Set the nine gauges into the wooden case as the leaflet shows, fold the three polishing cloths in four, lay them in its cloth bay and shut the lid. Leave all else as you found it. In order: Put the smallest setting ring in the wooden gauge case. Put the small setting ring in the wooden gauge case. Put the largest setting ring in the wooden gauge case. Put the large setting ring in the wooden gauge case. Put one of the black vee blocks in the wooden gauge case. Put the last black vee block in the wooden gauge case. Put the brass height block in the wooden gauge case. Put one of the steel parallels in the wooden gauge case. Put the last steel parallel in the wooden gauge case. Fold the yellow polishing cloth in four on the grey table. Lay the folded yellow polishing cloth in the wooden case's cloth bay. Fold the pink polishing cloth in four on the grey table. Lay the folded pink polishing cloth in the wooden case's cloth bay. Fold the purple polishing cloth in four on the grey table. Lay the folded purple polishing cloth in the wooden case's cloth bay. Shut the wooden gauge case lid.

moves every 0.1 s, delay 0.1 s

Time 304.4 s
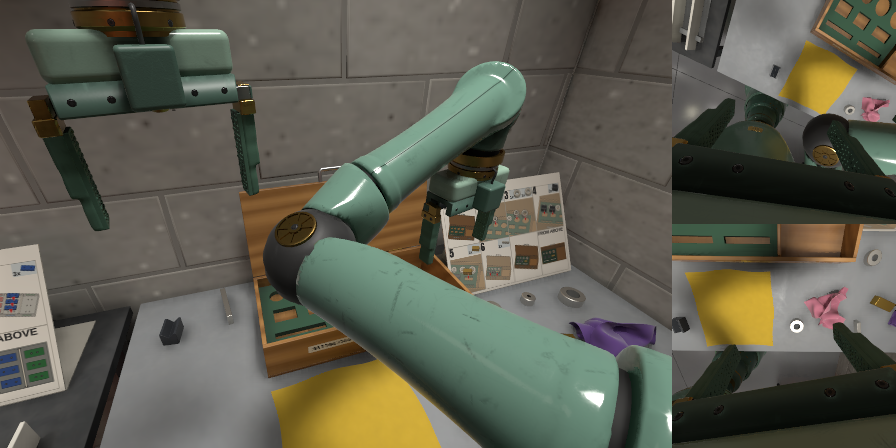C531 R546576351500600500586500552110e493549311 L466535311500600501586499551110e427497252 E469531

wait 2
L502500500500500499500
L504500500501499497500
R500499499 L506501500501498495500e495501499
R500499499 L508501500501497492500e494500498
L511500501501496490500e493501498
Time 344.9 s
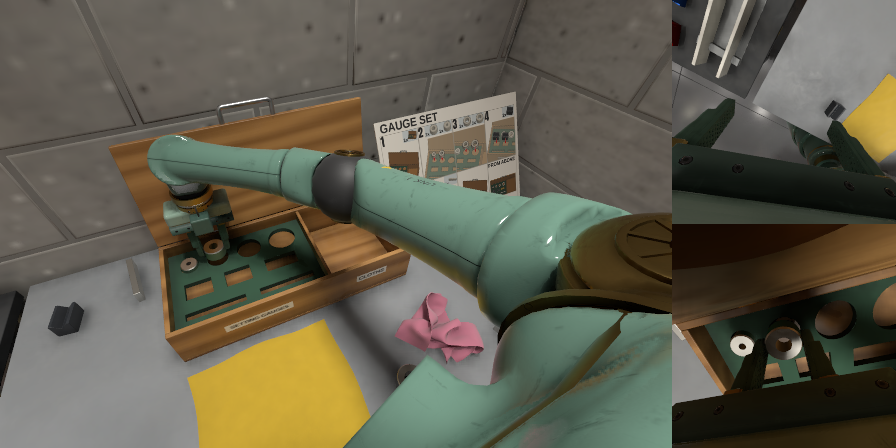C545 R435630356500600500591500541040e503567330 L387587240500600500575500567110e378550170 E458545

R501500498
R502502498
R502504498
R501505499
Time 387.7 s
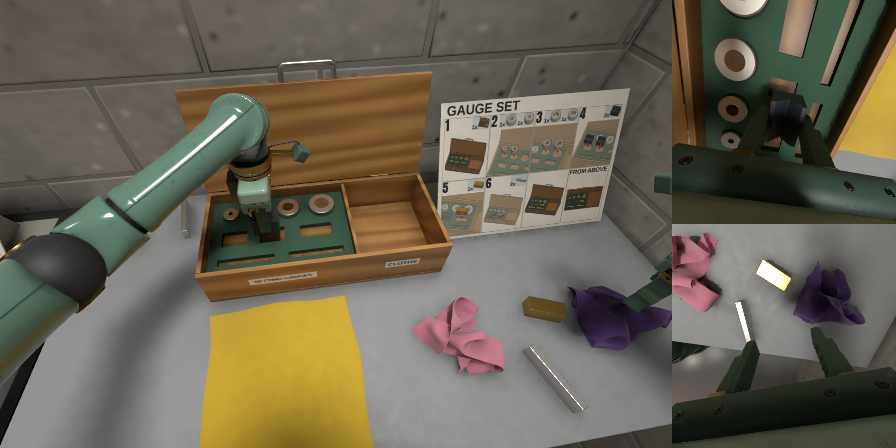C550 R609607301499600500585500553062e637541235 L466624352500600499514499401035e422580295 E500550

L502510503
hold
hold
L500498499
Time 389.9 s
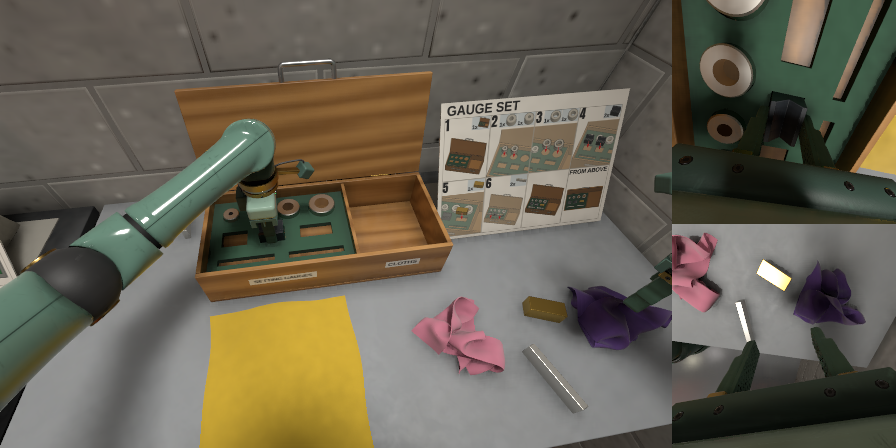C550 R609607301499600500585500553062e637541235 L466633352500600500513500401035e424583293 E500550

L500499499500500500514
L500499499500500500507
L500497499
L500485500
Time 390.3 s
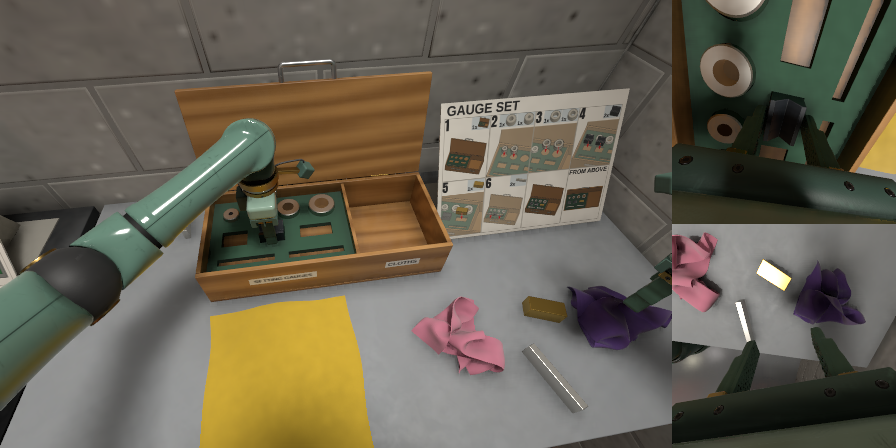C550 R609607302499600500585500553062e637541235 L466632352500600500513500401042e424583293 E500550

L499472500
L497465499
L495467499
L496479499
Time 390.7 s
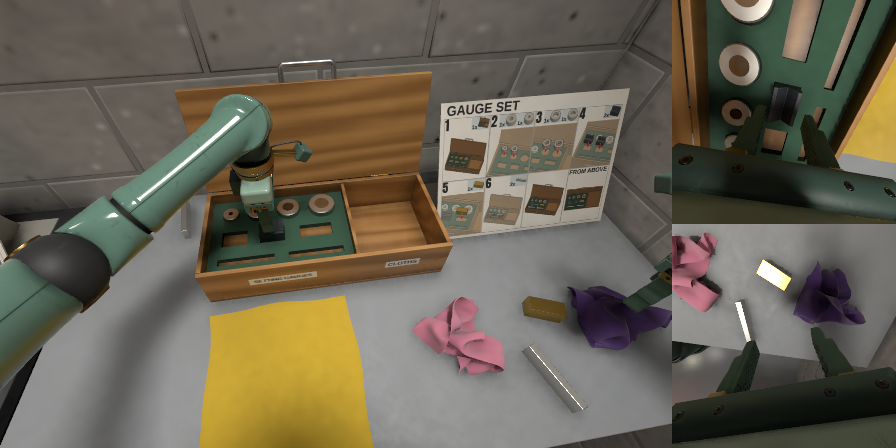C550 R609607302499600500585500553062e637541235 L465619352501600500513500401042e421578296 E500550

hold
hold
hold
L485499500500492500519
L470498500500485500500
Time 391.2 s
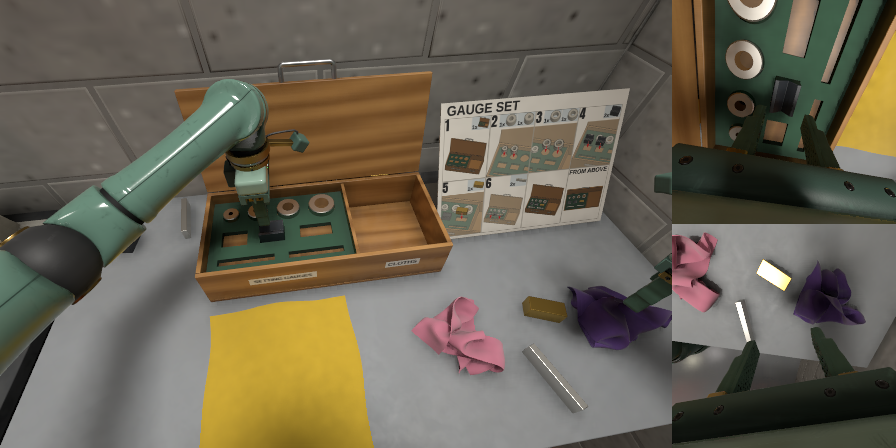C550 R609607301499600500585500553062e637541235 L465617352500600500514500401045e419576296 E500550

L462498500500482500500
L463499501499482500500e479500492
L463499501499481500500
L463499500500482500500
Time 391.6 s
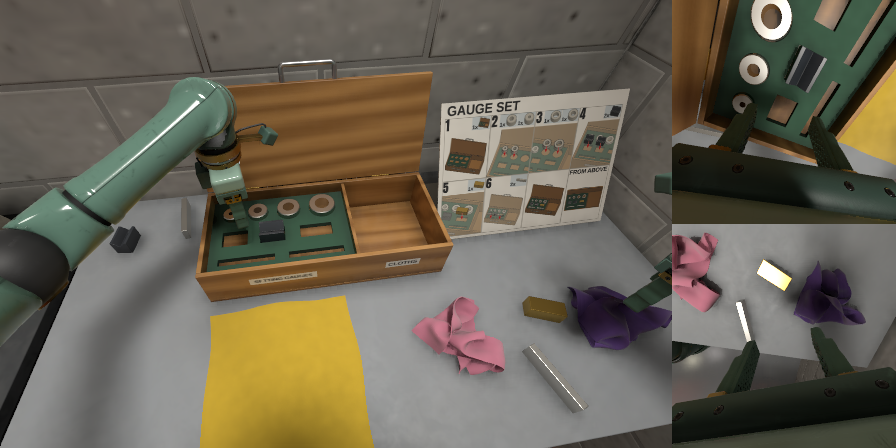C550 R609607301499600500585500553062e637541235 L450617353501600500539499408061e410576292 E500550

L463498500500482500500
L463499500500482500500
L463499501500482500500
L463499501500482500500
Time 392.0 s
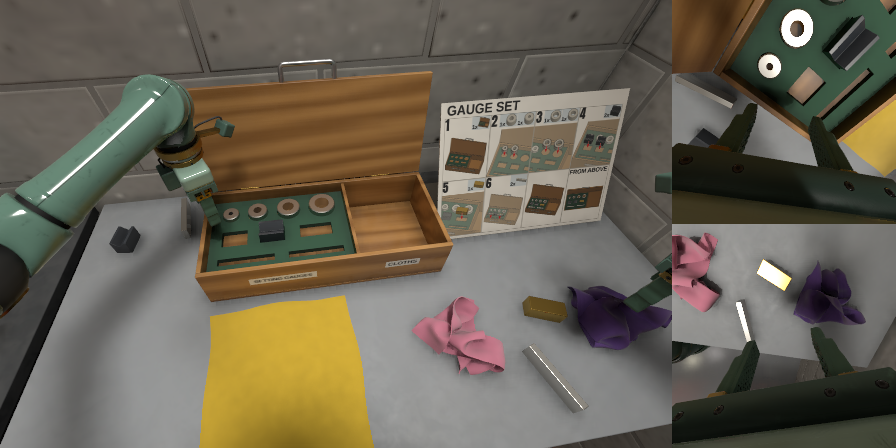C550 R609607301499600500585500553062e637540235 L434616353501600500562500422061e400574289 E500550

L464498501500482500500
L463498501500482501500
L463498501500482501500
L463498501500482500500
